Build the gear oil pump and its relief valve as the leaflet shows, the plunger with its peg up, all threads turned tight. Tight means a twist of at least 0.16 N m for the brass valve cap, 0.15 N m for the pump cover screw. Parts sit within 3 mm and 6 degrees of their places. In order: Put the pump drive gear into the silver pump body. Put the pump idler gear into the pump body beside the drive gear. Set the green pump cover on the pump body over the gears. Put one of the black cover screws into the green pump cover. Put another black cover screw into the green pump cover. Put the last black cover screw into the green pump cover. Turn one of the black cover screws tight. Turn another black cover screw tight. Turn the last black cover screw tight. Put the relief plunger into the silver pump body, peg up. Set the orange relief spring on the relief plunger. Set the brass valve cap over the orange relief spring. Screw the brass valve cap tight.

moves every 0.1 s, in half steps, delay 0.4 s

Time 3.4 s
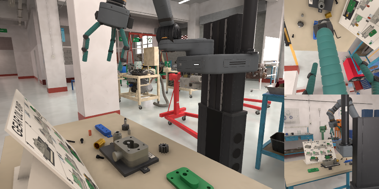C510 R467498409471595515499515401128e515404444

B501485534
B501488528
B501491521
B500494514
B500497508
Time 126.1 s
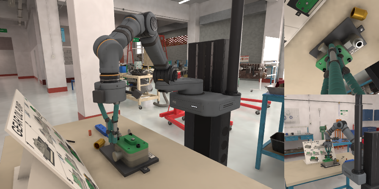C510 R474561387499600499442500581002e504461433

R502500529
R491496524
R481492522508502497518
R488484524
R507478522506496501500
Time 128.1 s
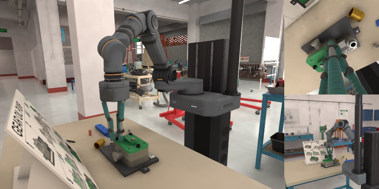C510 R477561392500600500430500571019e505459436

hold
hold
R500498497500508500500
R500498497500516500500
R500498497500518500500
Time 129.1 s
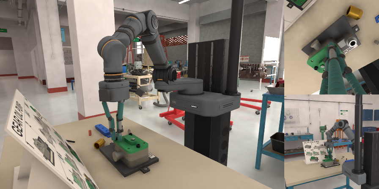C510 R477562392500600501436500577012e505459435

R500500500500500500510
R500500500500500500508
hold
hold
R500502500
R500504500498498501500
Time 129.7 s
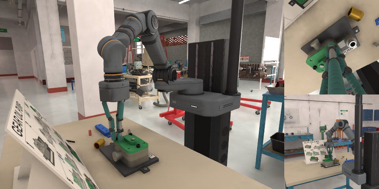C510 R477562392500600501432500573014e505459435

R500504500498492501500
R500506500500488500500
R500506500502490499500
R498506501500496500490
R498506501500500500481
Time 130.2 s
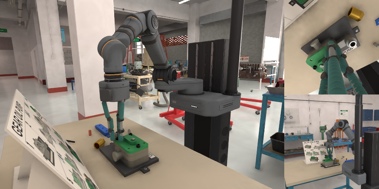C510 R477561392500600500431500572020e505459436

hold
hold
hold
hold
R499504498
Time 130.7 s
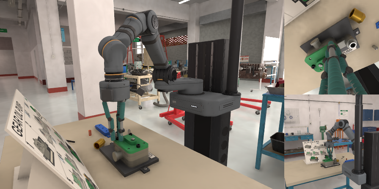C510 R477562392500600500427500568015e505459436

R490504490
R481504482
R480504480
hold
R480504480496510505500
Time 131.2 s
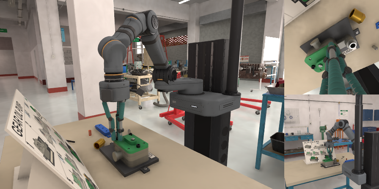C510 R477562392500600500427500568012e505459436

R480504480496522505500
R480504480496526505500
R480504480496528505500
R480504480496528505500
R480504480496528505500
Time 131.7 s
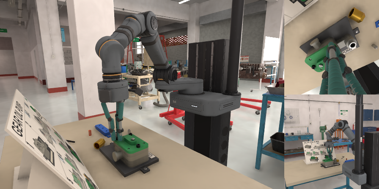C510 R477562392502600502428500569012e503460434

R480504480496528505500
R480504480496528508500
R480504480496520508500
R481504482
R490502490
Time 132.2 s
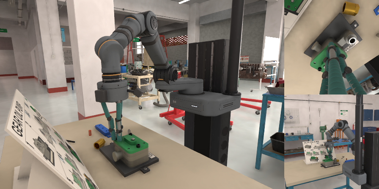C510 R477562392503600502449500586012e503460433

R499500498496498505500
R500500500
hold
hold
R500500500500500500510
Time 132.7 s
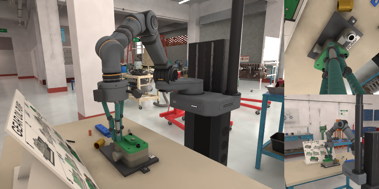C510 R477562392501600501462499592012e504459434

R500500500500500500508
hold
hold
hold
hold
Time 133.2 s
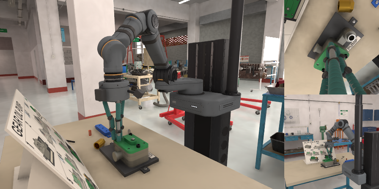C510 R477562392500600500461500592013e505458435

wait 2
R502488499500500500516
R501476502498502501500
R501470514492510509500
R502472533483522518500
R503484553474536522500
R506500568470546523500
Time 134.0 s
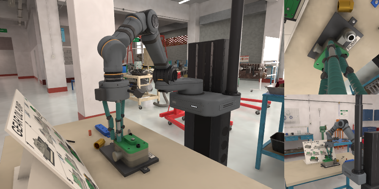C510 R477561392500600500461500592020e505458436

R510510583474554515500
R513514593480560503500
R515516599488564491500e517488560
R515518599497564482500e500496553
R514518595507560472500e483504538
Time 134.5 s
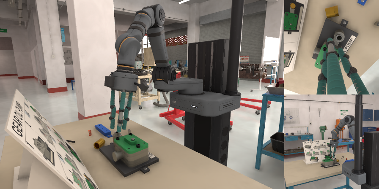C510 R477556403482597484484513598036e515448454

R514518585513554465500e470508517
R514524565516542465500
R512530549515532474500
R508532527511518484500
R503528510
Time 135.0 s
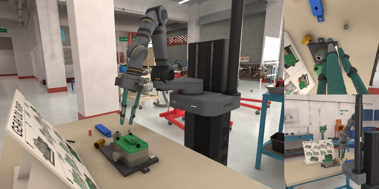C510 R481560429481597487541520589036e519445471

R501518502502502499500
R500506500
hold
hold
R500508500500498500494
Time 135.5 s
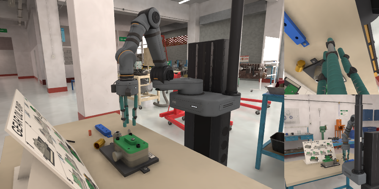C510 R483567440500600500564500577036e510448467

R500518500
R498526501
R500528503
R501524502
R500518500
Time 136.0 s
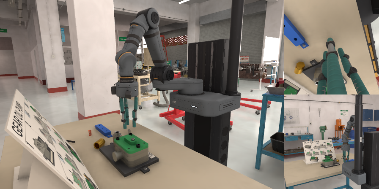C510 R483569440500600500564500577034e509448466

R500510500
hold
hold
R500500500500500500479
hold
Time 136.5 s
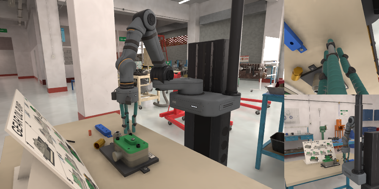C510 R483575441500600500564500577030e505451462

hold
hold
hold
hold
hold
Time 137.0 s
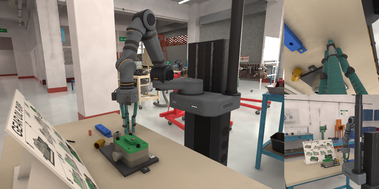C510 R483576441500600500564500577021e504451462

hold
R500498500500500500490
hold
hold
hold
hold
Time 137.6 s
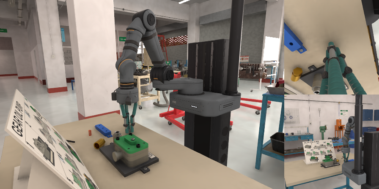C510 R483576441500600500564500577013e504451462

hold
R499488496498498501500
R496474488496494508500
R490464473492482519500e538484527
R485460454488468527500e543486530
R479450428489454526500e537488519
R474440412494442522500e524494505
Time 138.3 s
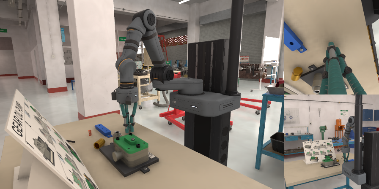C510 R483574440500600500564500577012e505450463

R472438406506438508500e501504482
R478444411515440494500
R483462425521450482500
R488482444522462476500
R494508469516478481500
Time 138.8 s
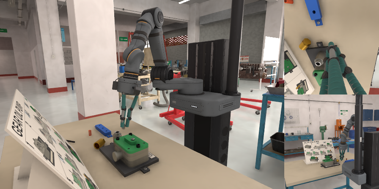C510 R478562425481597488532518593012e515447468

R497524490506492491500
R500520500
hold
R500500500500500500500
R499500498
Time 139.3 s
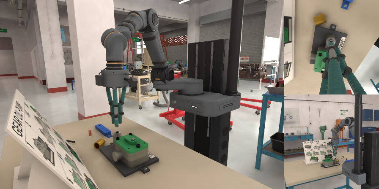C510 R475554408499600500492500600012e506453451

hold
hold
R500502500
R500506500
R500508500
